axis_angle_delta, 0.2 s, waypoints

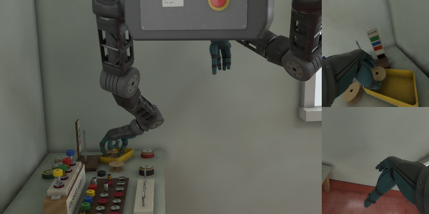R 525 74 367, 0 0 -100, 100 0 0, 96, tips 15 -12 123, 21 106 124, 4 106 125, -13 107 122. L 448 482 43, 7 39 -92, 51 -81 -30, 42, tips 15 -16 125, 23 -76 125, 6 -70 125, -10 -42 57. Base. Camera -1081 -275 591, 92 33 -21, 33 -94 -3

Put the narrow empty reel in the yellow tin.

right position: 0.0 0.0 0.0
left position: 0.0 0.0 -0.1; rotation: 0.28 -0.90 0.35 0.1; gripper: 4.5; thumb: 0.0 0.2 0.0; index: 0.0 -0.2 0.0; middle: 0.1 -0.2 0.0; ring: 0.0 0.0 0.0
base: 0.0 0.0 0.0
